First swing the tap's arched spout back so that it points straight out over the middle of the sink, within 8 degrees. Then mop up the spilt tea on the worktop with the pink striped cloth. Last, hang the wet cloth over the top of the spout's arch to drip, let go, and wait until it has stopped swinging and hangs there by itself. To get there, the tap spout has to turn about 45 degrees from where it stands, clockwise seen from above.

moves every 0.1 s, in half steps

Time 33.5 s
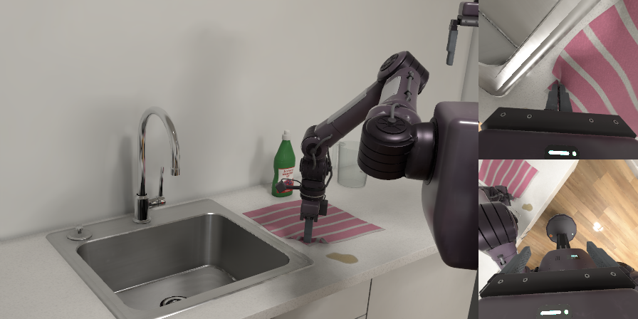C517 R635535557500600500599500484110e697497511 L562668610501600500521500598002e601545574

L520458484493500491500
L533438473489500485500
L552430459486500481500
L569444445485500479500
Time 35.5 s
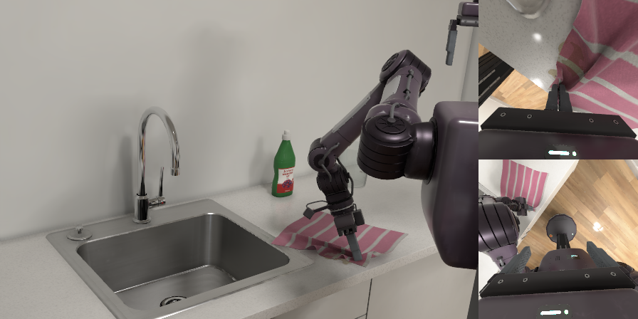C517 R635535558500600500599500484110e697497510 L591667582536590476523516596002e602544574

L466500468
L458504482
L456504497
L455504509
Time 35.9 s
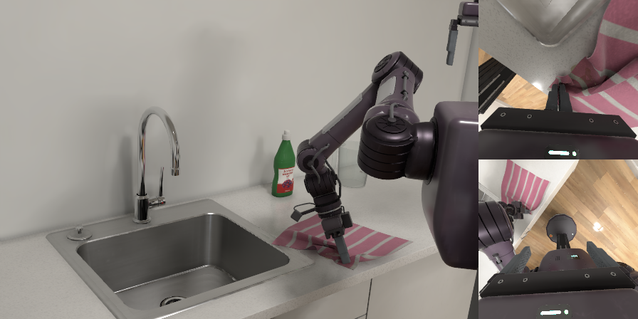C517 R635535557500600500599500484110e697497510 L582668580537590476523516596002e598545576

L457508519
L464512528
L474516537
L489518545
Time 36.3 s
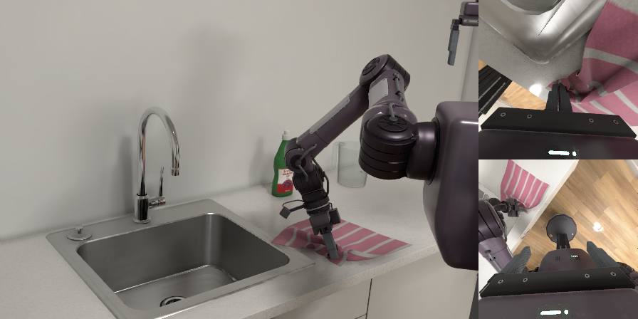C517 R636535556500600500599500484110e697497511 L576668585537589475524517596002e591548578

L505518550
L523516544
L537512535
L550506521
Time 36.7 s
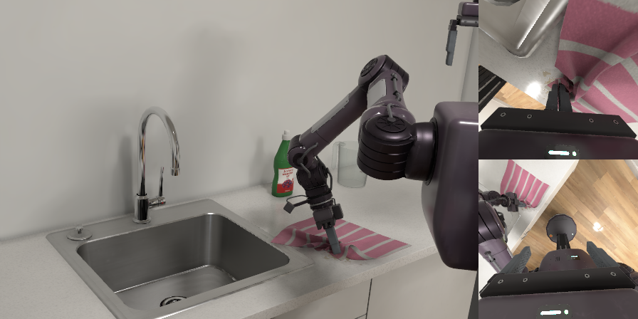C517 R635535557500600500599500484110e697497511 L581668593536590475523517596002e591548578

L552500507
L550494489
L544490477
L535490465
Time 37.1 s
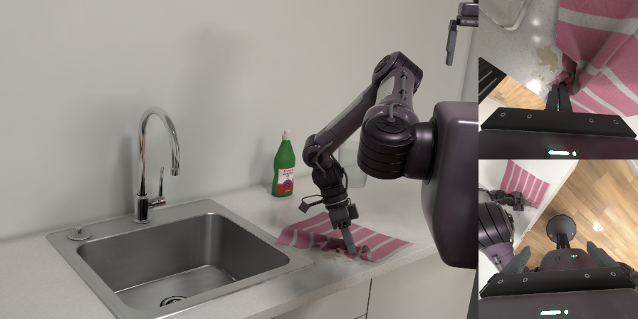C517 R636535558500600500599500484110e698497511 L591667591536590476523517596002e598545576

L521490457
L499492456
L482498460
L469502472
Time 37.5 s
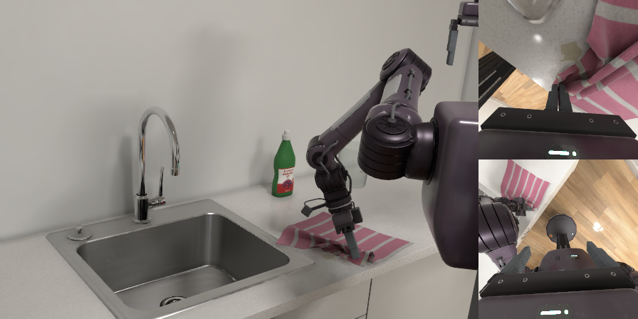C517 R635535557500600500599500484110e697497510 L589666582536590476523516596002e602543574

L459504485
L455506498
L459506509
L470502524
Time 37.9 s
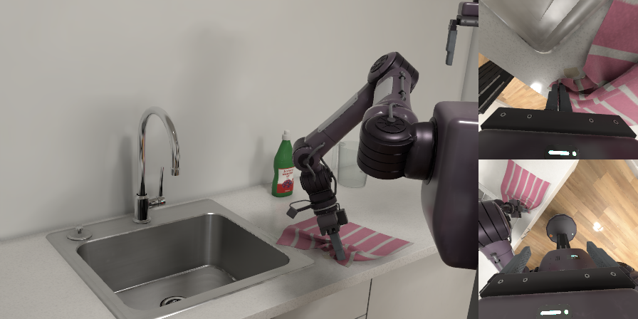C517 R635535558500600500599500484110e697497511 L580667583536590476523517596002e596546576

L483502534
L507504535
L531504528
L546504515
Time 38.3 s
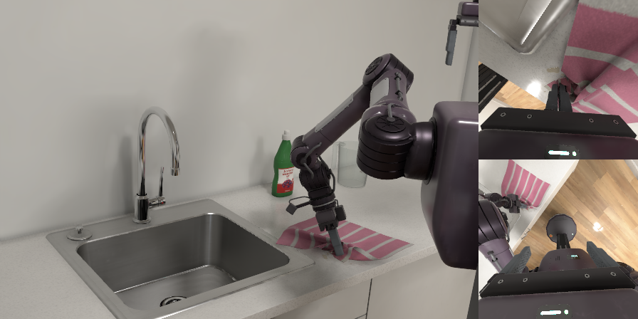C517 R635535557500600500599500484110e697497510 L582668590536590475523517596002e594547577

L551500502
L547496487
L538492473
L521490461
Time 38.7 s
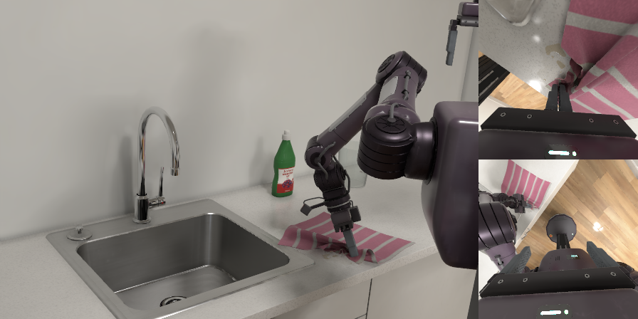C517 R635535558500600500599500484110e697497511 L591667587536590476523517596002e600545575

L504494454
L483498458
L468498467
L461496475
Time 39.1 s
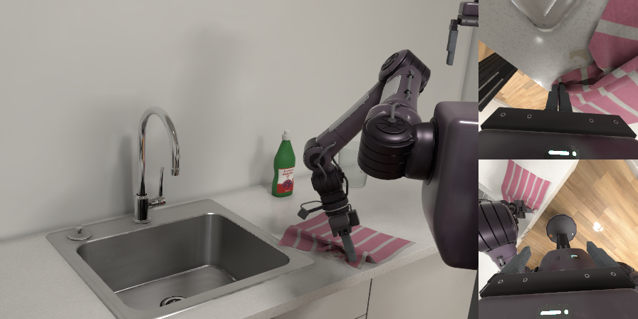C517 R635535557500600500599500484110e697497510 L586666579536590476523516596002e602544574

L457494479
L457492479
L458490480
L458488480
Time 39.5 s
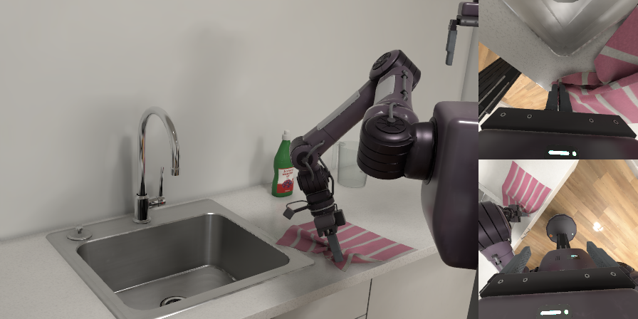C517 R635535558500600500599500484110e697497511 L577664575536590476523516596002e597544576

L458488480
L458490480
L458490480
L458490482
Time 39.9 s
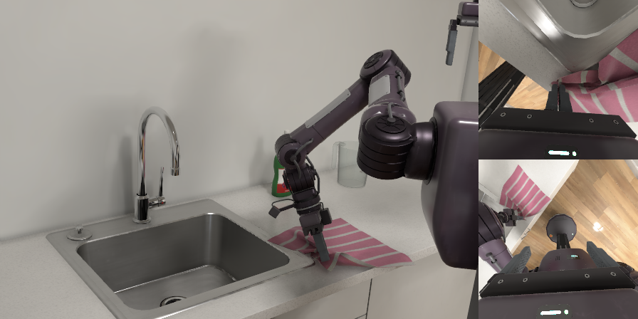C517 R635535557500600500599500484110e697497510 L567662572536590476523516596002e592545577

L462492482
L477494488
hold
hold
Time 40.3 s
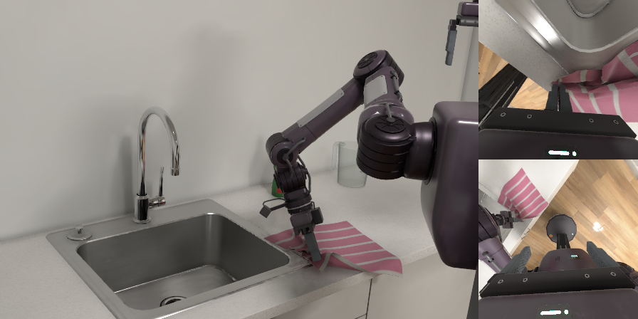C517 R635535557500600500599500484110e697497511 L562662570536590476523517596002e588545578

hold
hold
hold
hold
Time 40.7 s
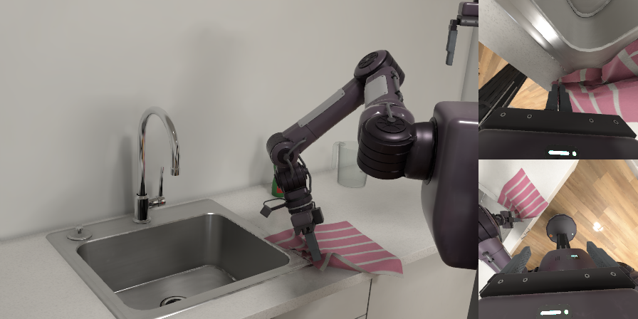C517 R635535558500600500599500484110e697497511 L562662570536590476523517596002e588545578

hold
hold
hold
L489490506503502503500
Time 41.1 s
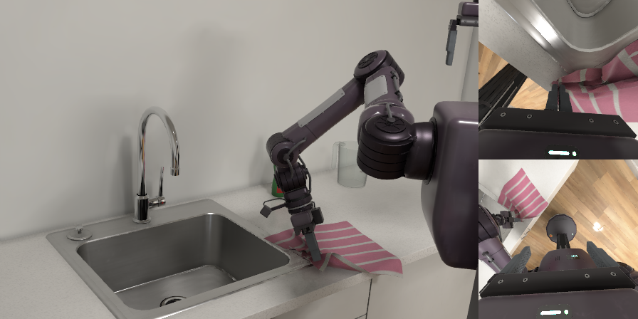C517 R635535558500600500599500484110e697497511 L562661570536590476523516596002e588545578

L472482514506504507500
L460474522509508510500
L451466529512510514500
L439456535515512517500
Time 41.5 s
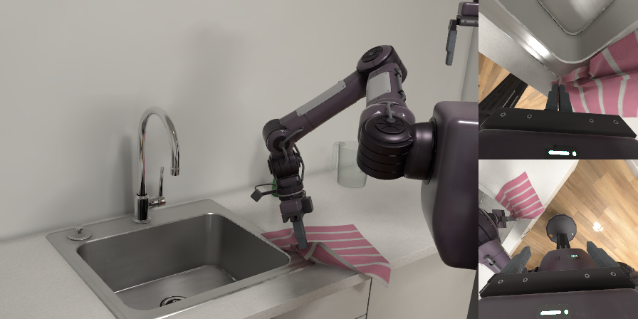C517 R635535558500600500599500484110e697497511 L552655576526595481528511595002e589542577

L433450539516514518500
L427442543518514519500
L424438546517514520500
L425432544519516521500
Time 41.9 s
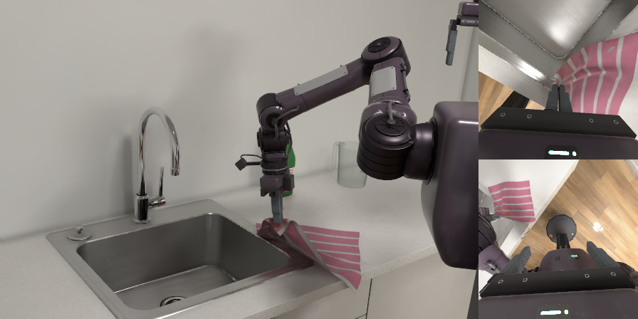C517 R635535557500600500599500484110e697497510 L536642587511599492538504593002e590537574

L427428543519516521500
L432426543519516521500
L435424542519516521500
L435420540519516521500
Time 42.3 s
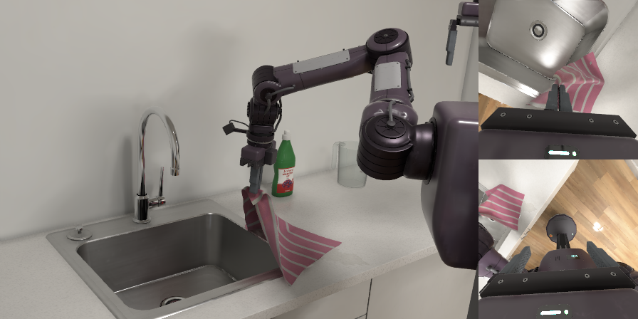C517 R635535558500600500599500484110e698497510 L520626597495600506549497587002e591532571

L438416539519516521500
L441412536519516521500e495474485
L444410535517514520500e494472484
L447408534517514520500
